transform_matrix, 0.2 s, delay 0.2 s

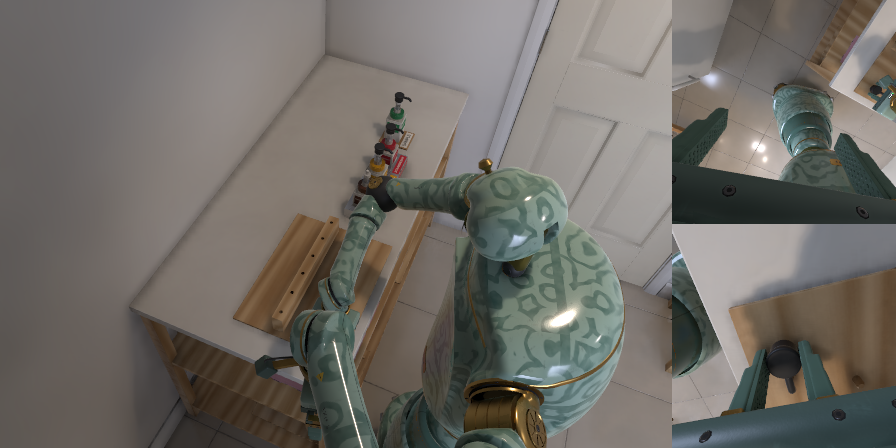R 368 -100 23, 0 0 -100, 97 -25 0, 30. L 350 218 408, 0 0 -100, 0 -100 0, 110. Base. Camera 300 562 1292, 7 -63 -77, -99 -15 3
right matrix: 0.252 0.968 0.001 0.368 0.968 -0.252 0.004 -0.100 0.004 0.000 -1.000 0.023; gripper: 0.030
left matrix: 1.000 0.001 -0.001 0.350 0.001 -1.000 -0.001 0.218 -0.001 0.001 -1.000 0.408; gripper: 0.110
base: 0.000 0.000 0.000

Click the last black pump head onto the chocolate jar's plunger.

right matrix: 0.251 0.968 0.002 0.367 0.968 -0.251 0.004 -0.106 0.004 0.001 -1.000 0.036; gripper: 0.000
left matrix: 1.000 0.001 -0.002 0.350 0.001 -1.000 -0.001 0.218 -0.002 0.001 -1.000 0.408
